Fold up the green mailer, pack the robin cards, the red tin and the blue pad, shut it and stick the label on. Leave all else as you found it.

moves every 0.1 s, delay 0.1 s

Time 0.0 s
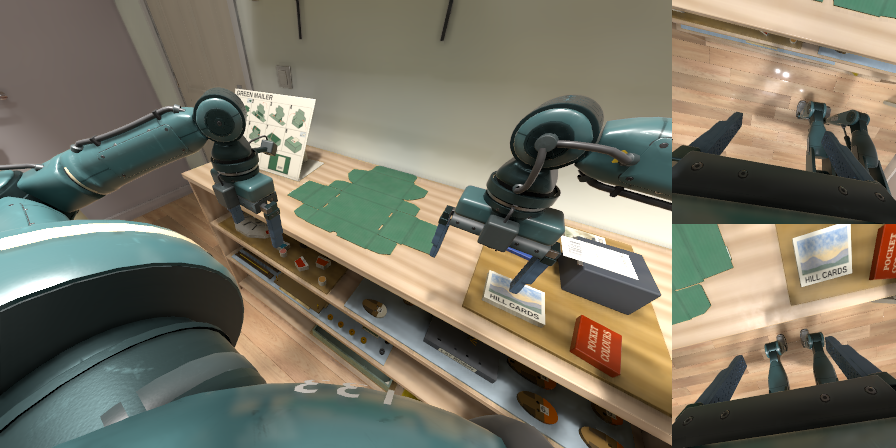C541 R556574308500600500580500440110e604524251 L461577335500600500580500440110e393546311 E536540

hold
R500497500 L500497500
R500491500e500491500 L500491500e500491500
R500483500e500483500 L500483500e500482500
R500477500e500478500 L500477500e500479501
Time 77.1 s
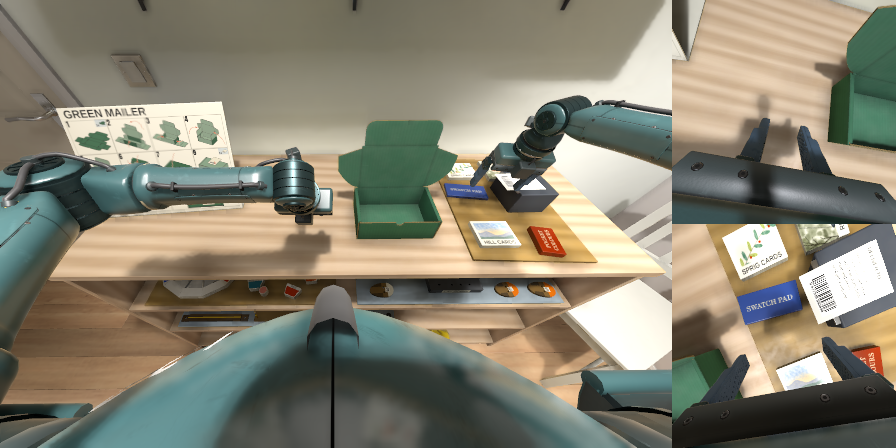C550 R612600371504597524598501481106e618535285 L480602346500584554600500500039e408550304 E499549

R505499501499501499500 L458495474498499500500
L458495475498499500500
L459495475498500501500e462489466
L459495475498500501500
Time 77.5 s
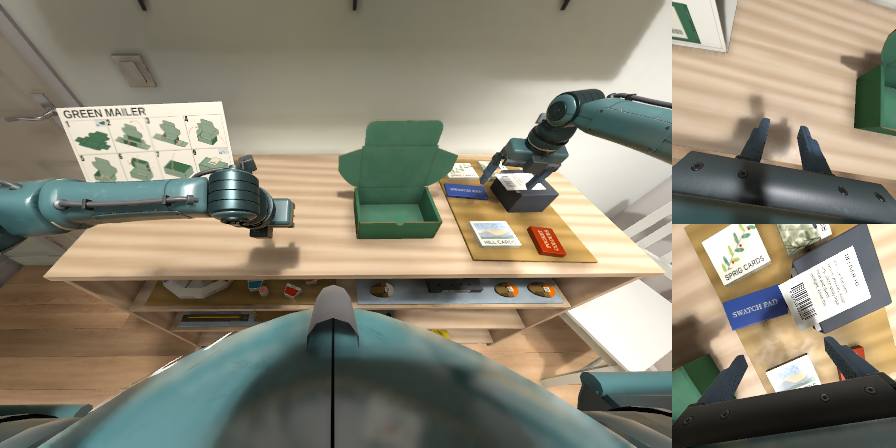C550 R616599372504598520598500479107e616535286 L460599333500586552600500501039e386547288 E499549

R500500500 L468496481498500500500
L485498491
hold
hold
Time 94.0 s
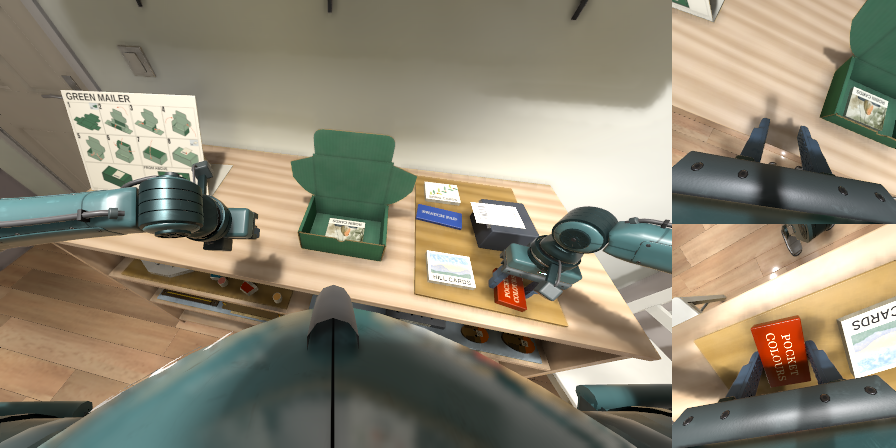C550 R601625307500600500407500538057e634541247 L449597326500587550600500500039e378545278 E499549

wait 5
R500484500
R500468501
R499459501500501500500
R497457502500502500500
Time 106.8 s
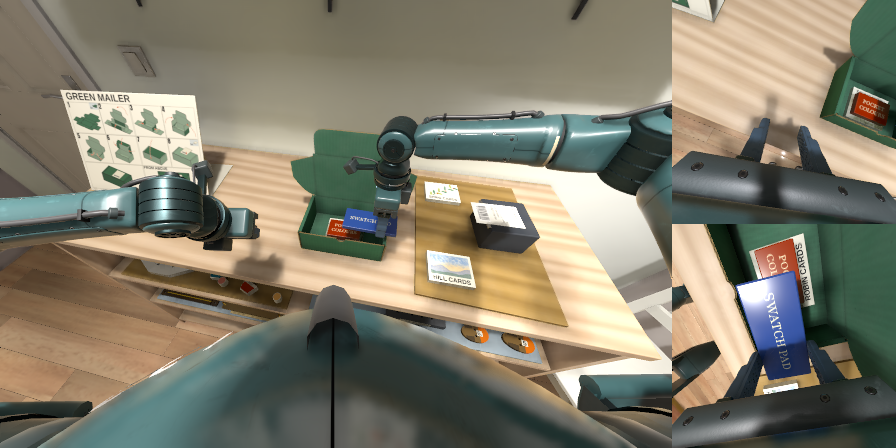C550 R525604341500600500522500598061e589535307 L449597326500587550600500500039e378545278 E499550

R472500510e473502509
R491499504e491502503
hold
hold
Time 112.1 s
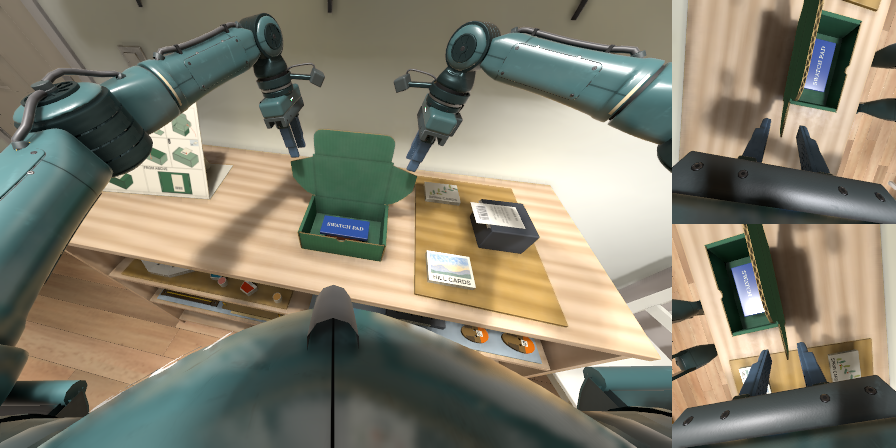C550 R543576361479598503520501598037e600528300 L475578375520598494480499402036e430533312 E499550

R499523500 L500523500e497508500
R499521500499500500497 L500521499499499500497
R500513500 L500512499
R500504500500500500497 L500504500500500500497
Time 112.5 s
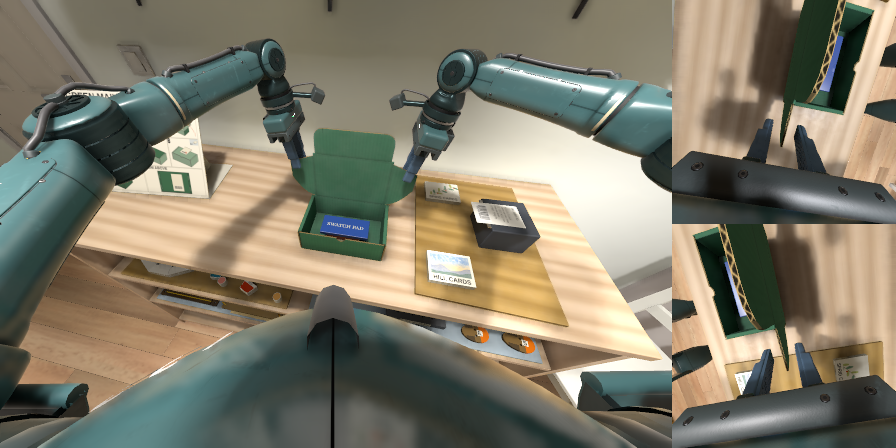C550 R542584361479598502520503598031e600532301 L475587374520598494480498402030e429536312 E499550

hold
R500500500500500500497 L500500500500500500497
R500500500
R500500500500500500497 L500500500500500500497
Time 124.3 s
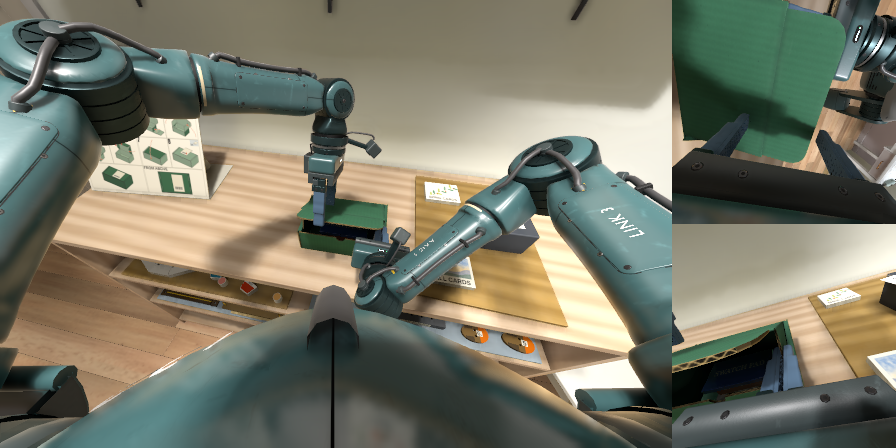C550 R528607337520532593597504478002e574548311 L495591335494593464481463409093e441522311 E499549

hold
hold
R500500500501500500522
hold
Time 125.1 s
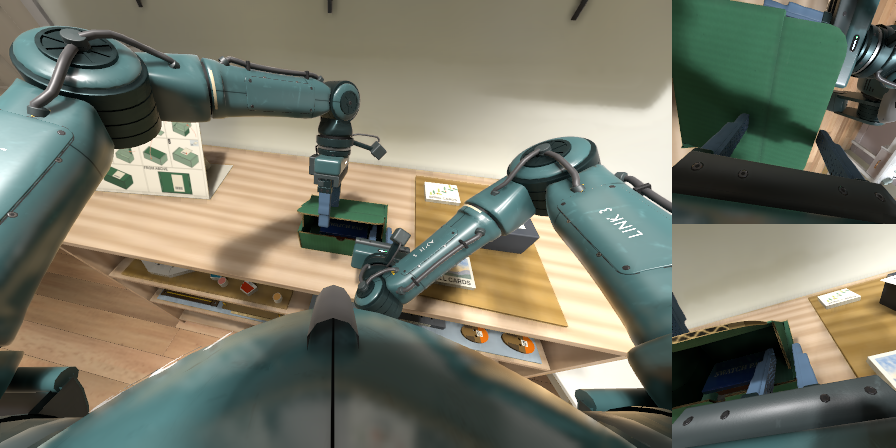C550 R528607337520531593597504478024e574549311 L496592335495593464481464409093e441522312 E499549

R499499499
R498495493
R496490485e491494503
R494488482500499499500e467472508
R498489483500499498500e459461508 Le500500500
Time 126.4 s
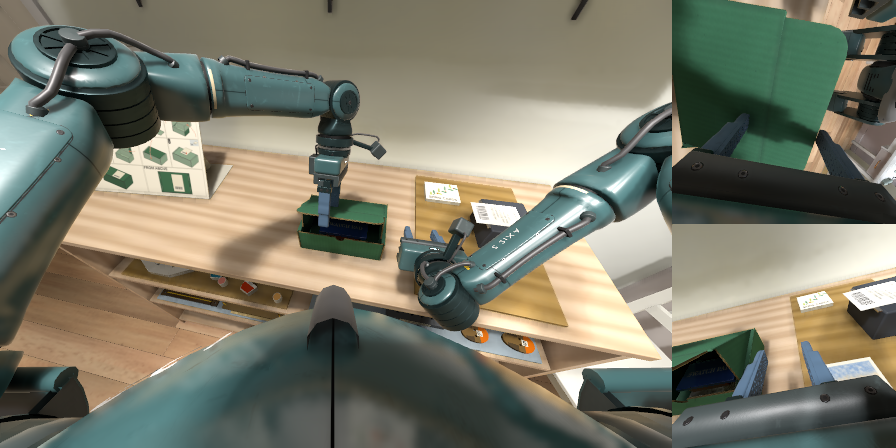C550 R549600333515547587598502483056e600530300 L496591335494593464481464409093e441522311 E499550

R509495531484497506540e544491464
R508495531483496506539e534495468
R507495530483496506500e523498476
R506495529484496506500e513499485
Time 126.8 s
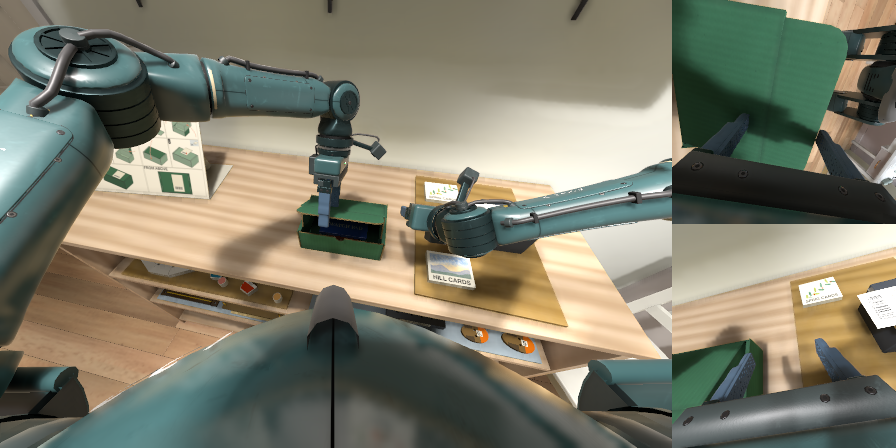C550 R553598345506566575599506486088e613528289 L496591335494593464481464409093e441522312 E499549

R502497528484496506500e502495496
R498498528483497507500
R492500527483497507500
R487502526484497507500
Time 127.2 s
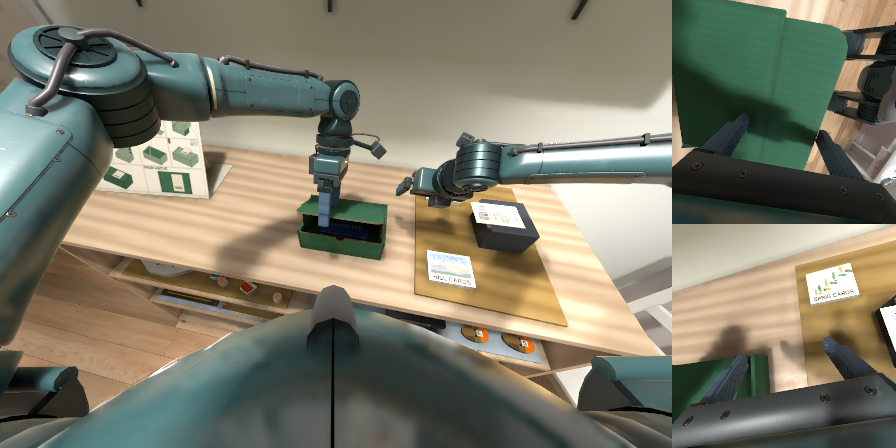C550 R552596360494584555598515489104e613525288 L496591335494593464481464409093e441522311 E499549

R483504525484498507500
R479505523484498508500
R474508519484498508500
R469511515484499508500
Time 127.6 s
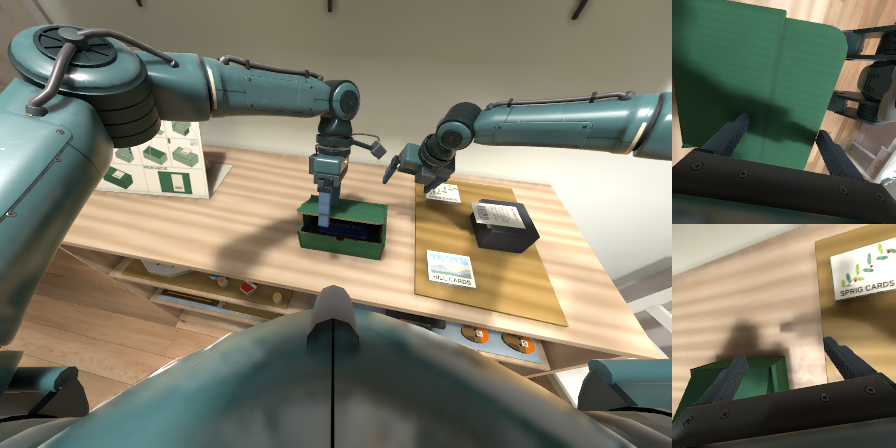C550 R545597369483592536597523488104e605525296 L496591335494593464481464409093e441522311 E499549

R462514510484499508500
R459517506485499508500
R462523502487500508500e465523518
R467530499488500509500e470527512
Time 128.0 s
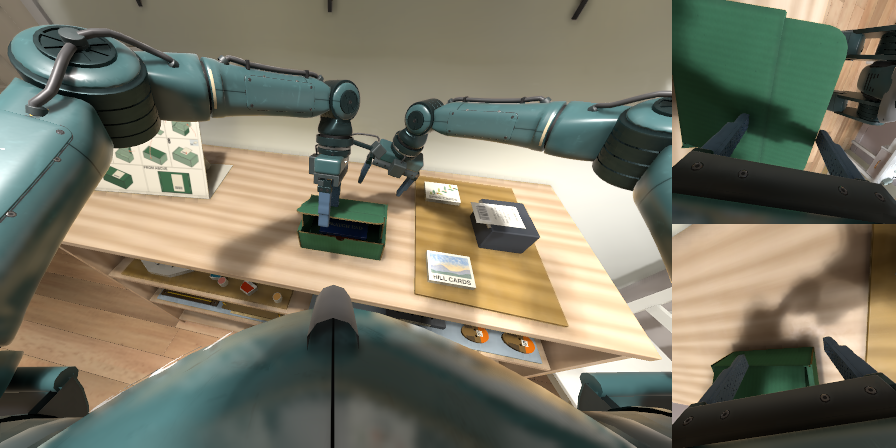C550 R528604373471595513594531483104e590534306 L496591335494593464481464409093e441522311 E499549

R472535497489500509500e473530508
R476535495491500508500
R485522497495500505500
R495507499
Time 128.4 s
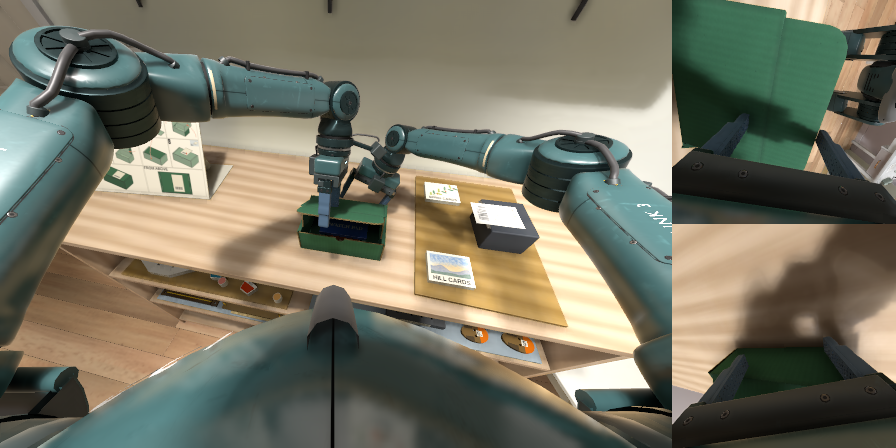C550 R516619372459591499589539478104e577547311 L496592335494593464481464409093e441522311 E499549

hold
R501500500
hold
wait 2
R501500501
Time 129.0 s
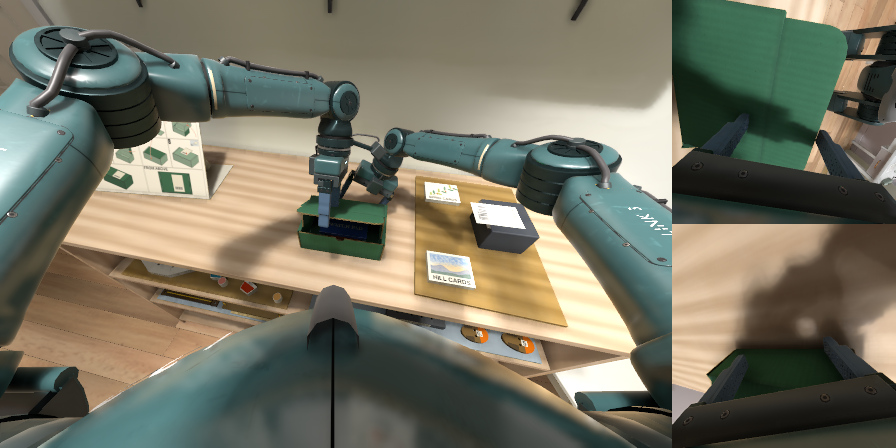C550 R516619372459591499589540478104e576548311 L496592335494593464481464409093e441522312 E499549

hold
hold
hold
R498500497
R496499494499500501500
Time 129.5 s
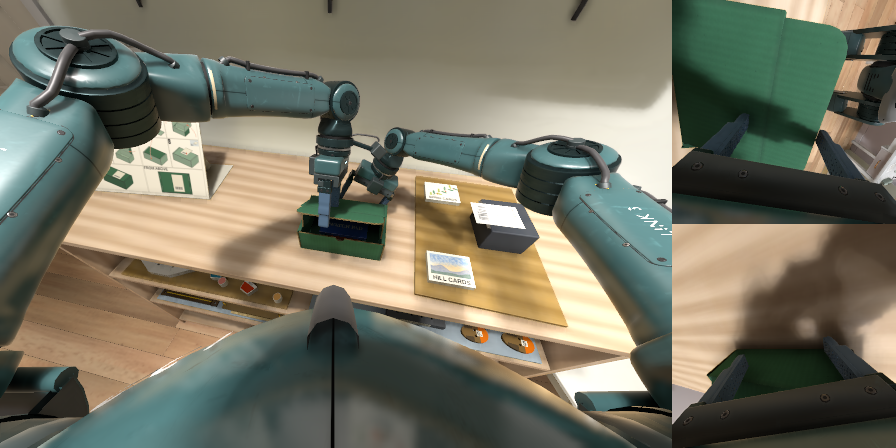C550 R516619372459591499589540478104e576548311 L496592335494593464481464409093e441522312 E499549

L500505501500500501500
L499510502501500502500
L499513503503500501500
L500514503506500499500
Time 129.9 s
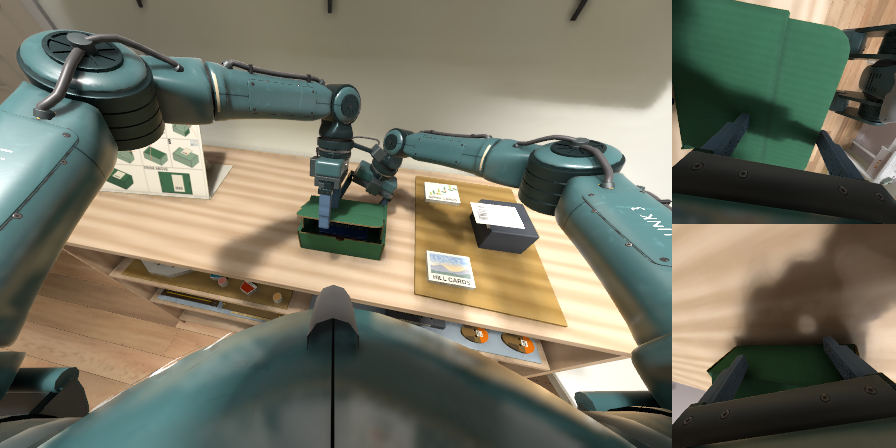C550 R515619371458591498589541478104e577548311 L496593336493593465482464408093e442523312 E499549

L500514502509500498500
L500513502511499498508
L500510505514499497500
L501507507516500497509e491486496
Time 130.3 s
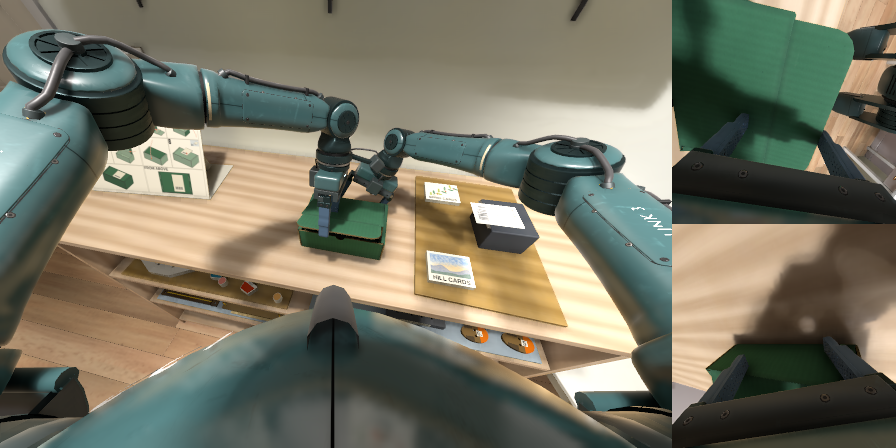C550 R516619371458591499589541478104e577548311 L496599336495597476481476405098e438523312 E499549

L501505508516500497500
L501505508515499497500
L501506512516499496500
L502507515516500496495
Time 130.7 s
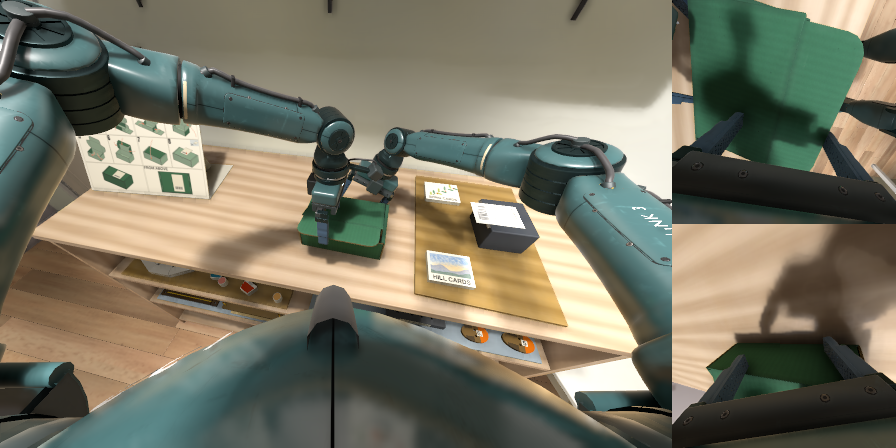C550 R516618372458591499588541477104e577548311 L496601338499600498480498402108e435517310 E499549

L504507519514500497500
L504508525511499498493e506501501
L504511527e509507503
R494502490498495500500 L503516528502500500489e510515505
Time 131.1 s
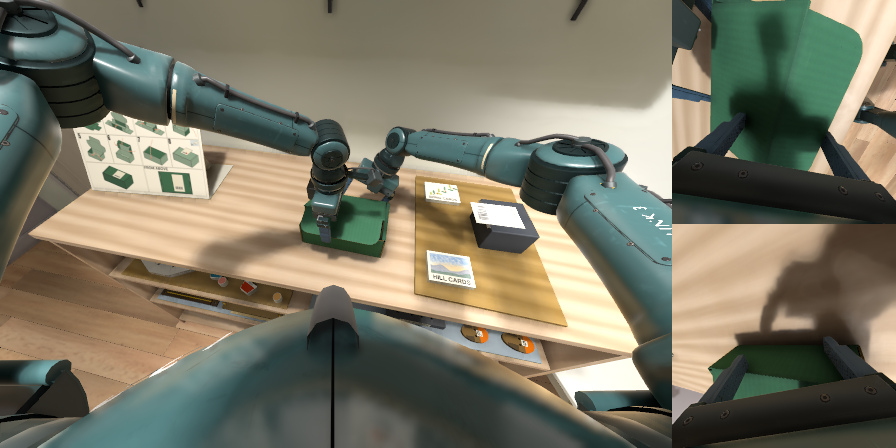C550 R517618373458591502588541474105e577548311 L497603343503599516480517403101e434515310 E499550

R492502487 L503517531503499499500e509515505
R500502500499499500500 L500502501499500500500
R502502504501500500500
hold
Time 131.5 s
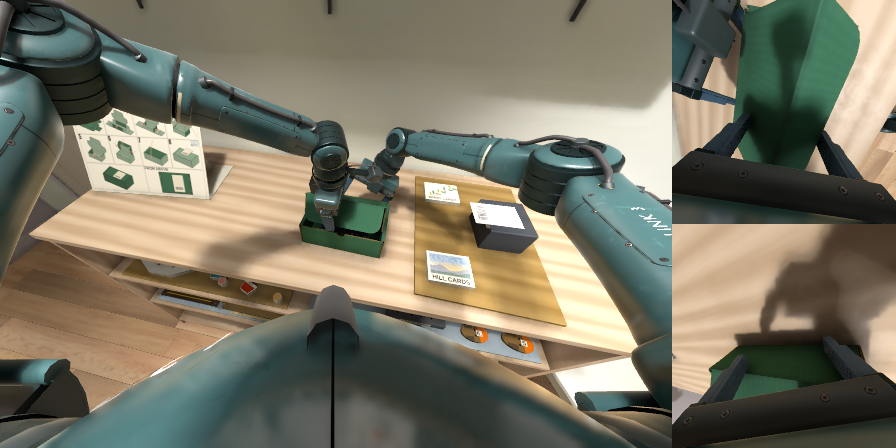C550 R517619374458591502587541472104e577548311 L498602348506597525479526406091e435514309 E499549

hold
hold
R501500494499499500500 L500506502503502499490
R502499488498500500500 L500508504510504498490
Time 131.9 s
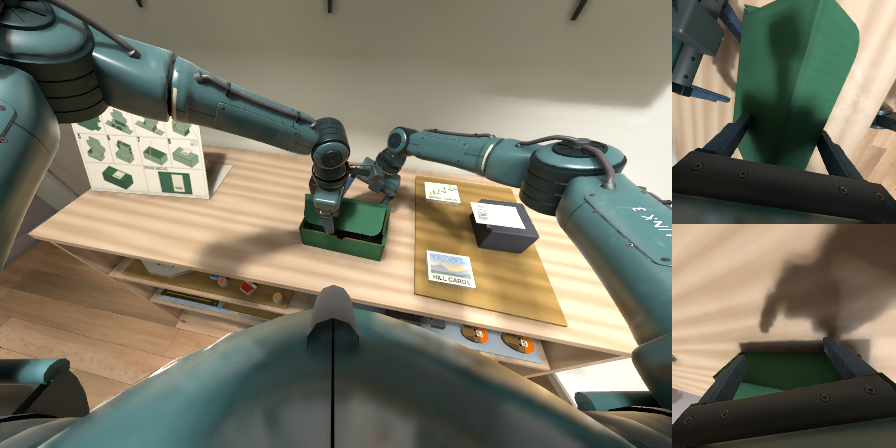C550 R518619375458591503587541473104e577548311 L499602347505597523479523405091e435514309 E499549

R502499491 L499510504513503497490
R501500497499500500500 L500510505514502496490e498504501
R500501500 L501509506515501496490e493512503
L501508506515501496490e490520505
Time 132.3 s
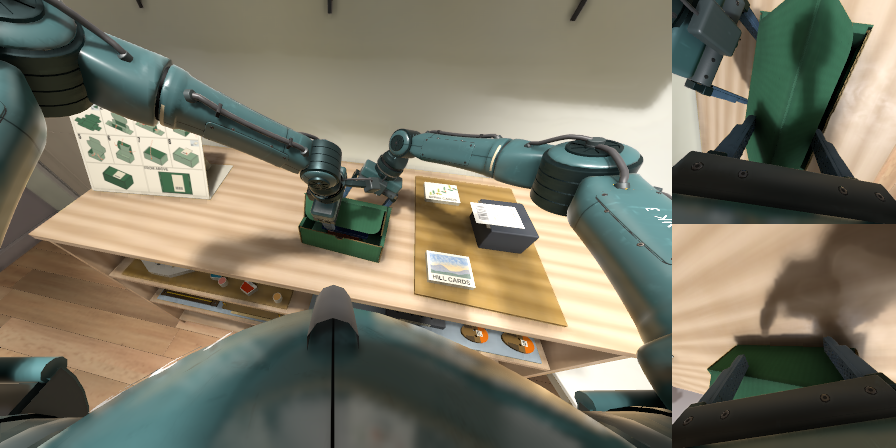C550 R519618371458591502587540472104e580548310 L499603350511589543477545413074e433513309 E499549

L501506507515501496490e491521505
L502505506514501496490e495518504
L501504504508501497490e499510502
L500503500500501500508
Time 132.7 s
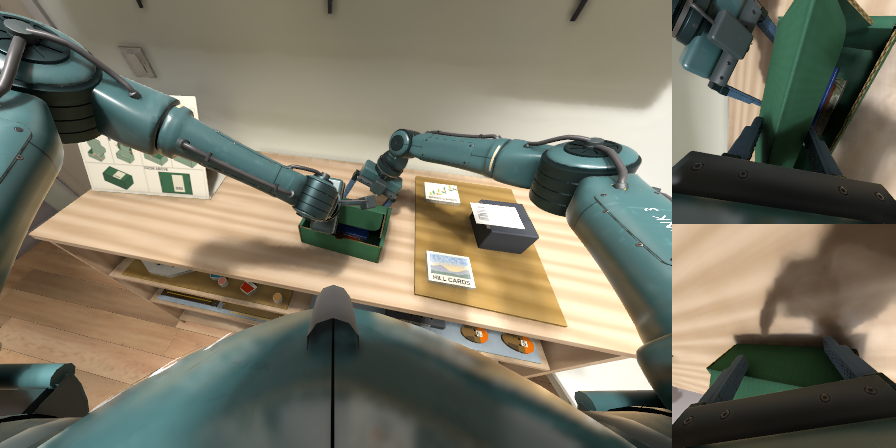C550 R519619371458591501587540472104e580548310 L500605352517575564481567428056e430521310 E499549

L498505495490501503500
L498503494484500505516
L497502493482499506500
L498500492482500505513
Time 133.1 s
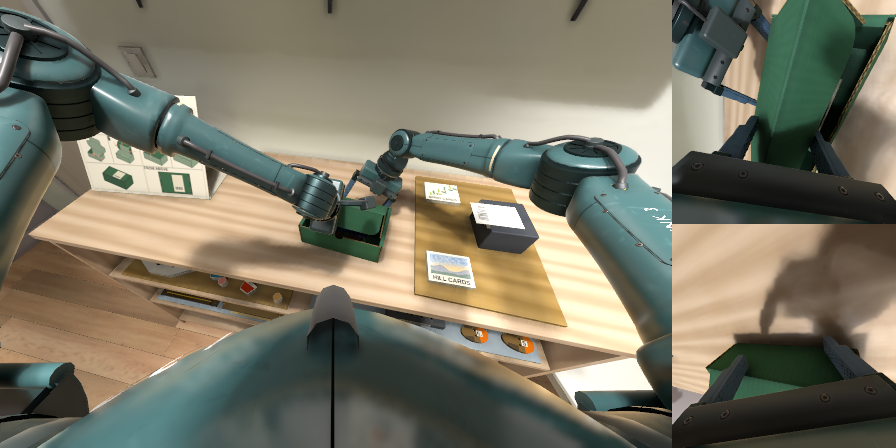C550 R519619371458591501587540472104e580548310 L499606351515581557479559422074e431518310 E499549

L497501490482500505500
L497499491482499505513
L498496491482499505500
L499496490483500504513
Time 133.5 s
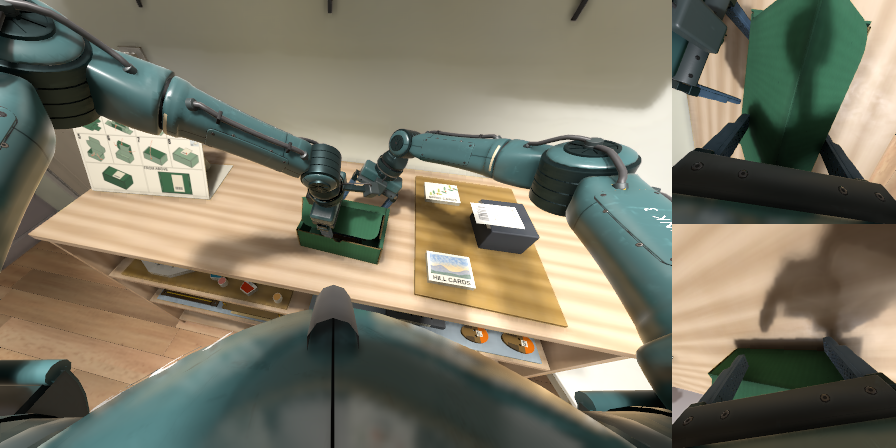C550 R519619371458591501587540472104e580548310 L498605347509594534476535410096e432516309 E499550

L499496488487500503500
L498495488490500503500
L498495491488500504497
L499496496485500504500e510507503
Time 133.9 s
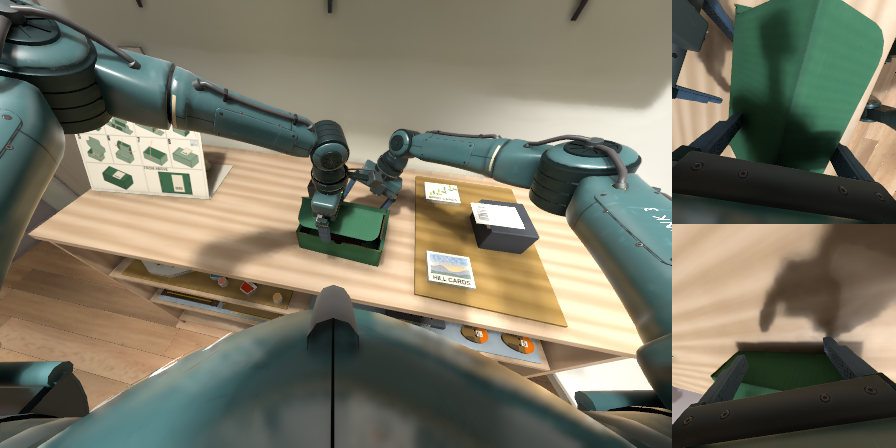C550 R519619371458591501587540472104e580548310 L498603342504599515475515405110e433517310 E499550

L499500497488500503500
hold
hold
hold
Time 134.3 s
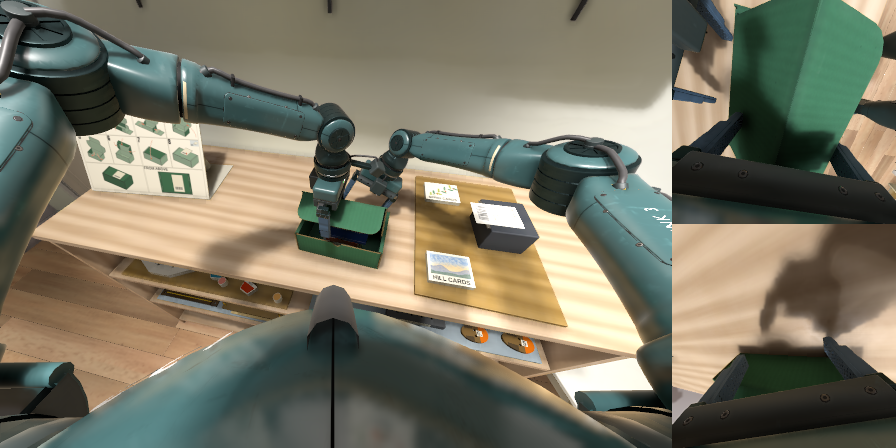C550 R519619371458591501587540472104e580548310 L498600342501600503474504403109e435518310 E499550

hold
R499501496500501500500 L498501497494501502500
R497501491 L498496498492502503500
R496501490501502500500 L497491497488502504500
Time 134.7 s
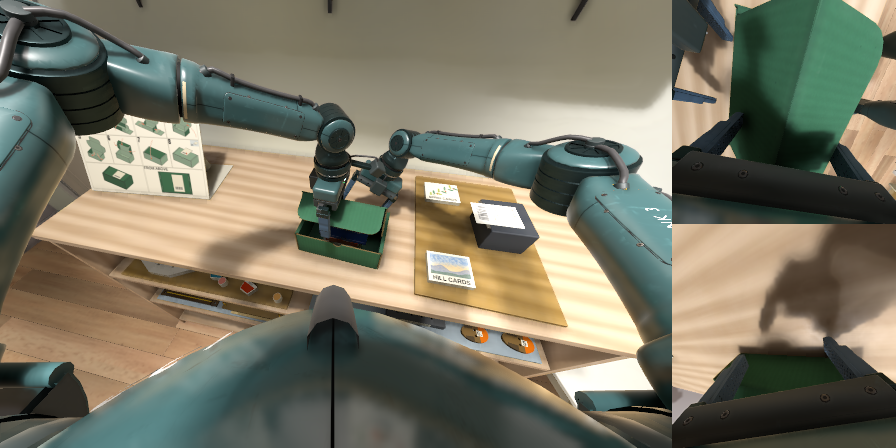C550 R518619370458591502587540472104e582547309 L498599342501600501473501404108e435518310 E499549

R497501490 L497488493486501505500
R498500493 L497491491487500504500
L498496491492500503500
L497502492497500501500
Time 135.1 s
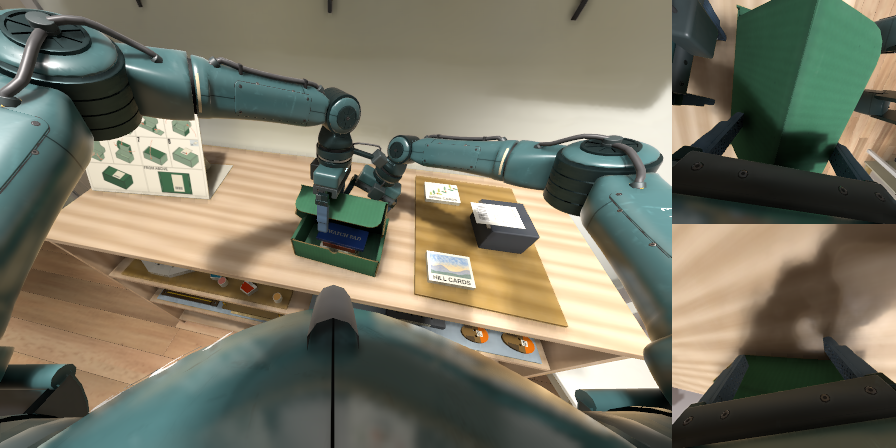C550 R517619366458591503586541471104e584546309 L496595339495599484472483405107e438520311 E499549

L497508494502499500490
R500501500 L497512495504500499490
L497514496504500499494
L498514496501500500503
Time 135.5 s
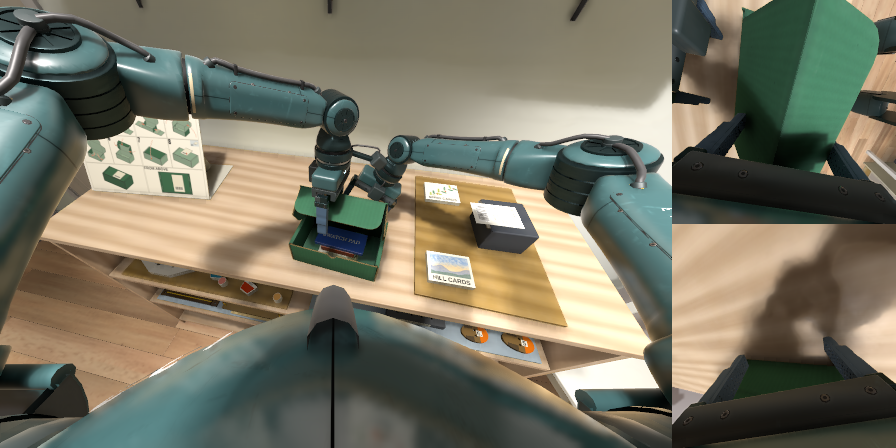C550 R517619366458591503587541471104e584547309 L496596338497599490472490405100e435519311 E499549

L498512497
L498510497496500501497
Le504503501
hold
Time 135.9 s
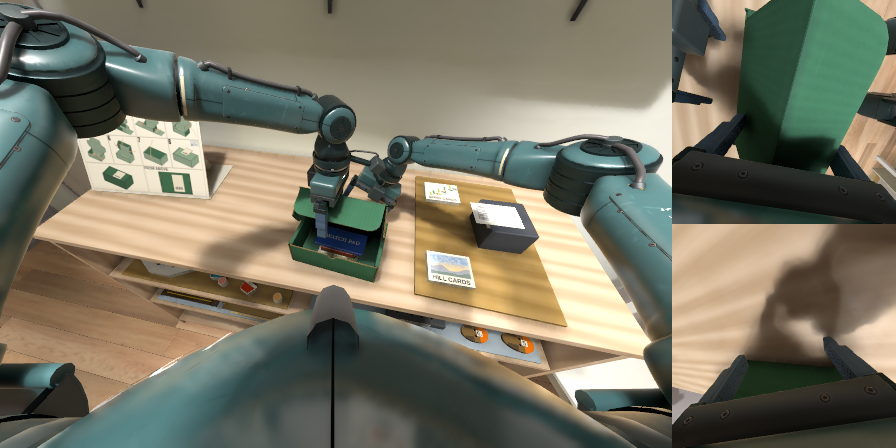C550 R517619366458591503587541471104e584547309 L496597338498600493472492404102e434519311 E499549

L498509496496500502500
hold
hold
L500500501500500500500
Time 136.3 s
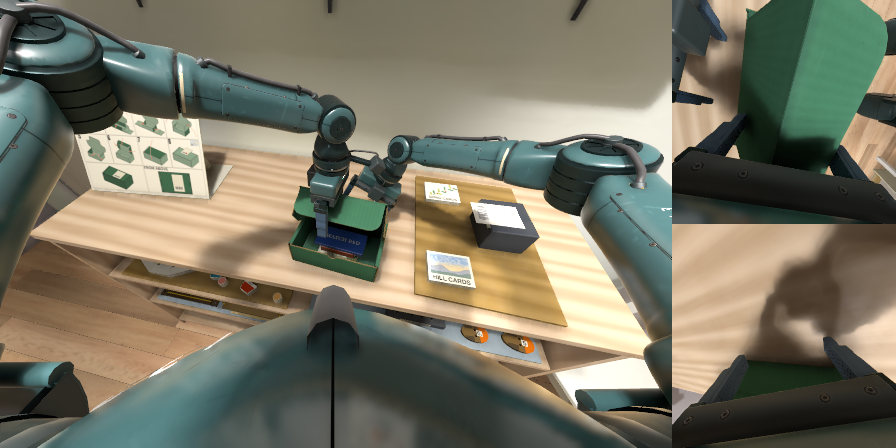C550 R517619366458591503587541471104e584547309 L496597338499600493472493404101e435517310 E499549

hold
L500500501499500500503
hold
hold
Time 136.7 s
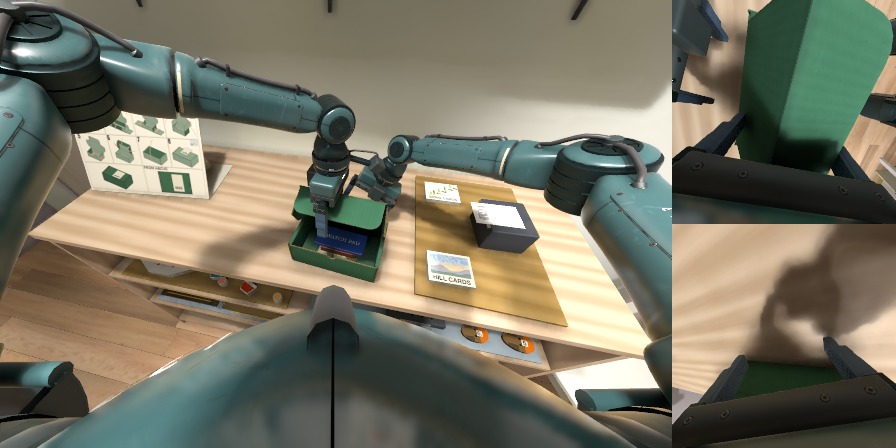C550 R517619366458591503587541471104e584546309 L496597338499600494472494404103e434517310 E499549

L499503498498500501500
L498506496497500502500
L498506496498500502497
hold
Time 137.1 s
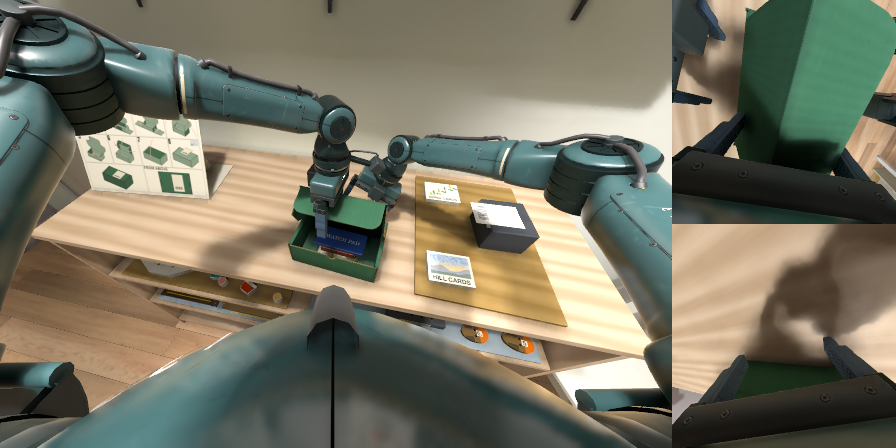C550 R517619366458591503587541471104e584546309 L496597338498600493472493404103e435518310 E499549

hold
hold
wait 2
R513490493499501500500 L498508496503500499500
R527479486499502500500 L497511494509500497500
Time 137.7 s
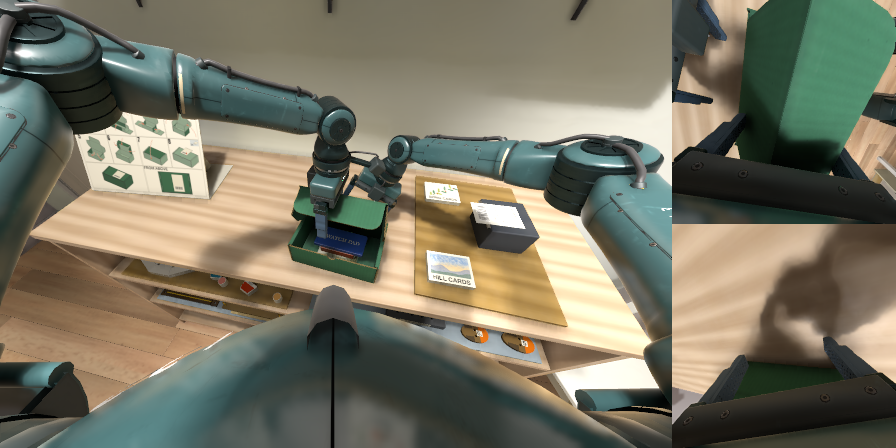C550 R517619366458591503587541471104e584547309 L496597338499600495472495404101e434517310 E499549

R533474483 L496513493511500497500
R529475481500501500500 L496514492511500497500e493492496
R521476477 L496516492510500497500e496493497
R513477471 L496516492509500497500e498496498
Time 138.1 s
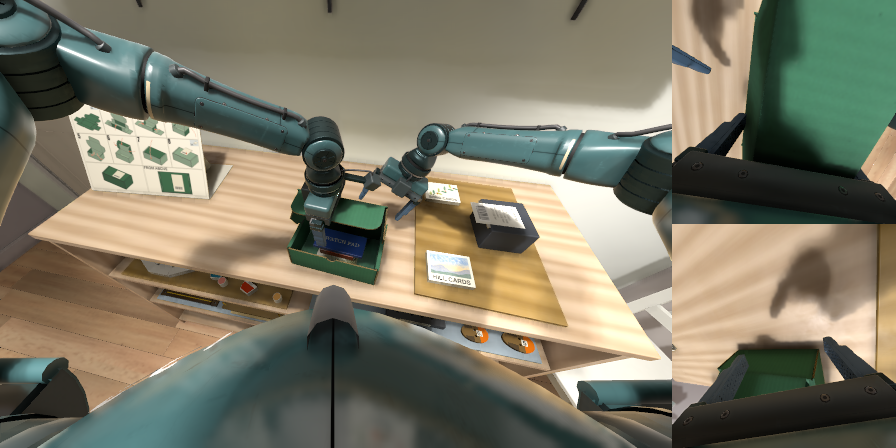C550 R531606356458591504586541468104e602538300 L496601336506598518473519406101e429512308 E499550

R507477467 L497513494504500499500
R502479464e520484482
R497482462e516485484
R495486462e514489485
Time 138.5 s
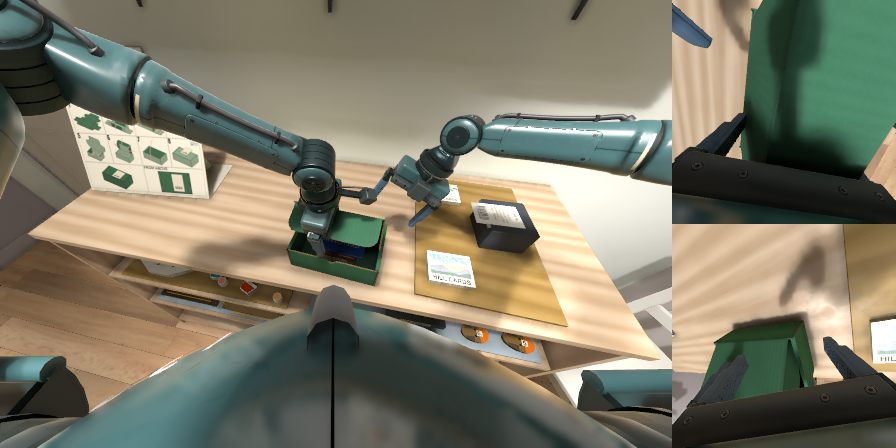C550 R533598343458591504586541469104e610533293 L495603335507597523473524407100e429512307 E499549

R494496470
R495505481
R497505491
R499502498
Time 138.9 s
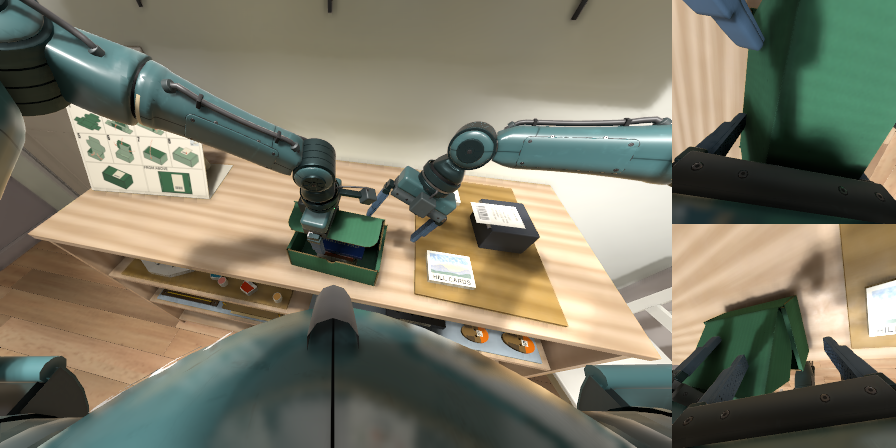C550 R530596332458591504586541468105e614530289 L495603335507597523473524407101e429512307 E499549

hold
hold
R500502500 L499500499499500500509
R500502501 L499499499499500501500
R500501502500498500500 L500497499
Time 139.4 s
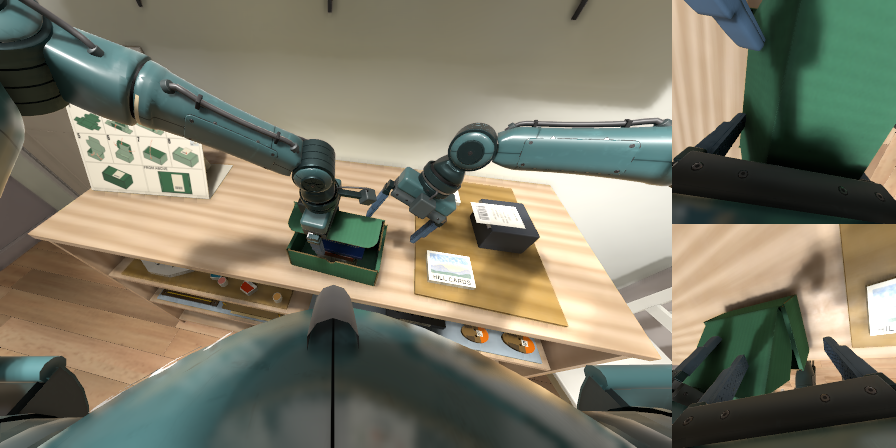C550 R530596331458591504586541468105e614531289 L495603334508597523473524407106e429511307 E499549

R500501502500498500500 L500494498
L497480492497500501500
L495467486494500502500
R499501499 L496468486489500504500
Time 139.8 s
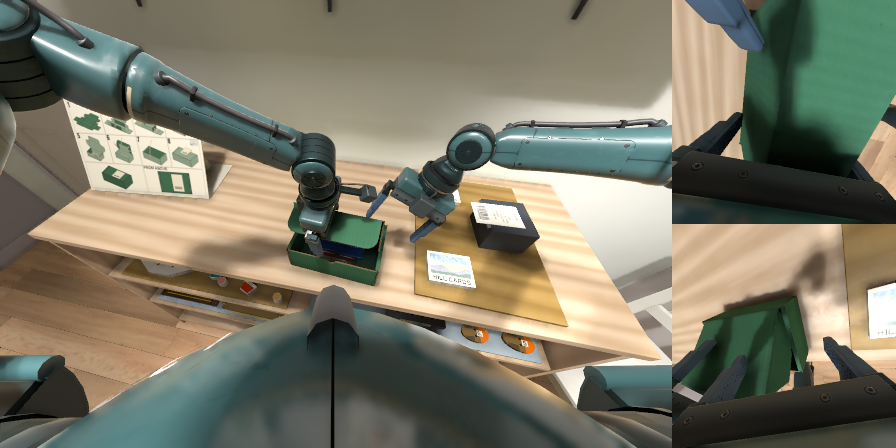C550 R530597332458591503586541470104e613531289 L494597332506598519473520406110e426507305 E499550

R499502498 L498477490485500505500
R499505496 L498491493483500505500e507505504
R498506494 L498503492482500505500e511510507
R498507493 L499509493485500505500e512514508
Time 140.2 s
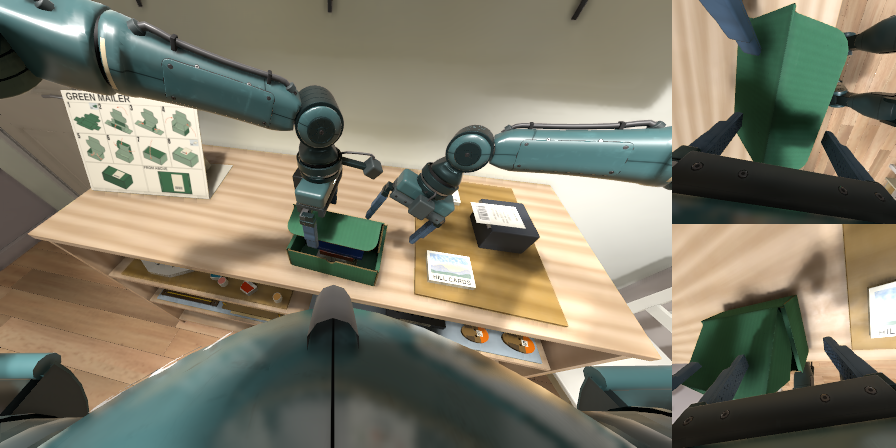C550 R530598331458591503586541470105e614531289 L493589328500600501472501404110e427508305 E499550

R498508493 L500511495489500504500
R499509493 L499511496494500502500
R499508494 L498510496
hold
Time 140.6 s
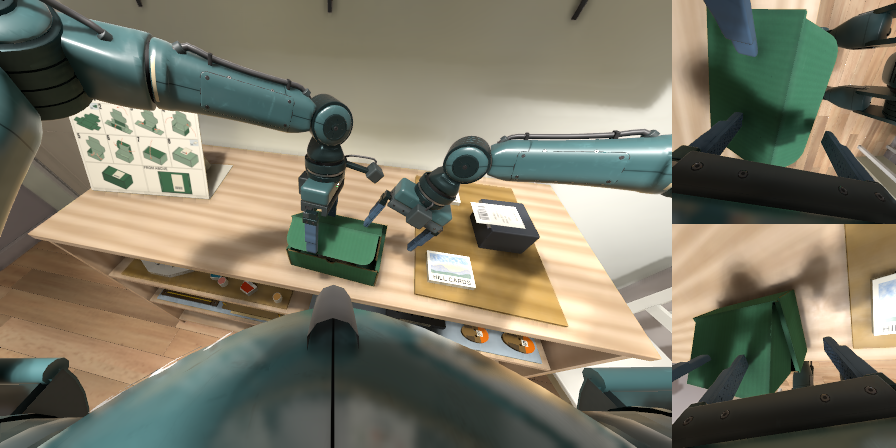C550 R529601328458591503586541470105e614533289 L492594325495598483472482406110e431514308 E499550

L500502499500500500500
hold
hold
R501498502 L500503503502500500477
R502496506 L501507506503500499500
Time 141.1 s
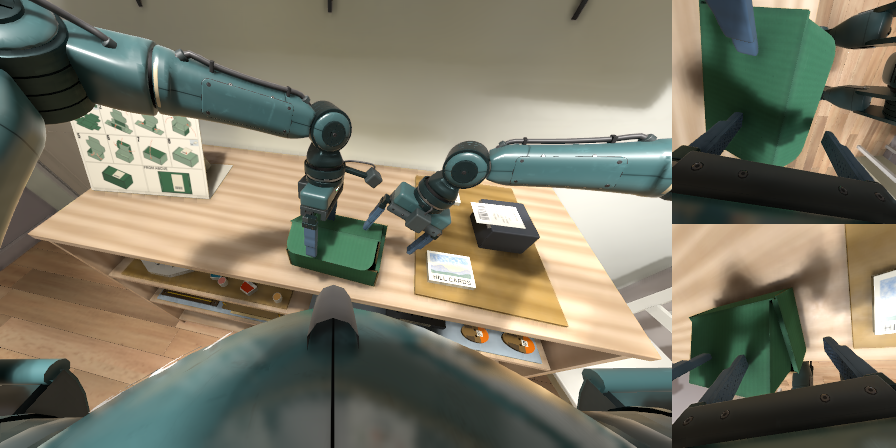C550 R529602327458591503586541469105e614533289 L492595324495598483472482406110e431514308 E499549

R503496519 L501509507503500499500
R503499533 L501509507503500499500
R501504539
R498509540e481506518 L500503502501500500500
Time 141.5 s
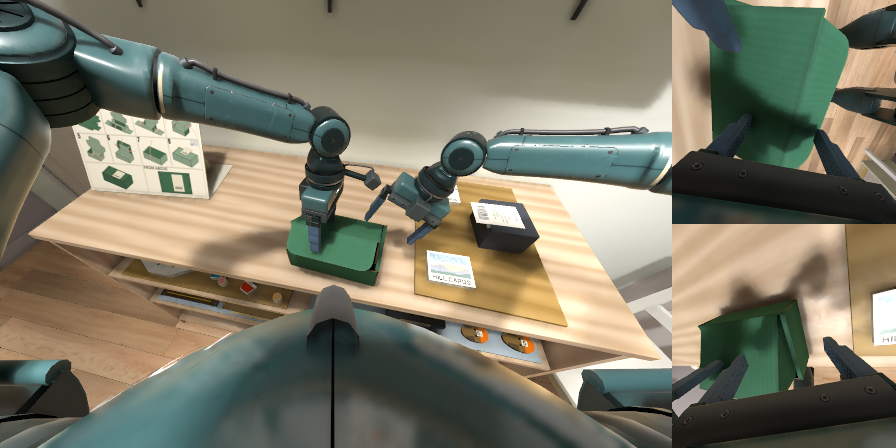C550 R530601335458591503586541470104e612533291 L493598327496599487472487405086e431515309 E499549

R495513537e479506518
R491515532
R483519523
R475520516
